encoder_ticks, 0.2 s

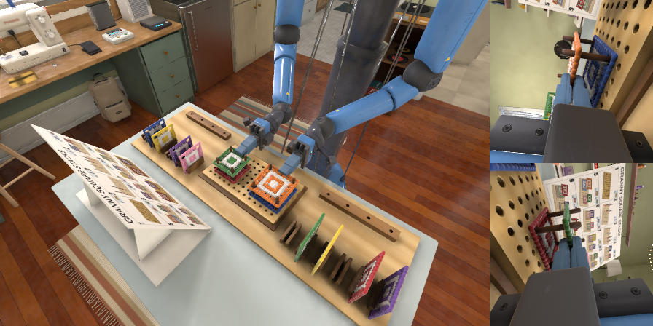R joints -34 -11 79 -114 -37 32, 519 -66 82, 100 0 -7, 7 0 100, 6. L joints -37 -13 82 -111 -40 28, 499 85 82, 100 0 -7, -7 0 -100, 6. Torso joints 804. Base. Camera 891 278 634, -48 -43 -77, -64 76 -2
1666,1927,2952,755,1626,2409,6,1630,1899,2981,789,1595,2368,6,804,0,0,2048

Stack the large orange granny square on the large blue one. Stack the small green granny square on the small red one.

1668,1928,2960,838,1655,2336,0,1633,1900,2989,870,1621,2301,0,804,0,0,2048
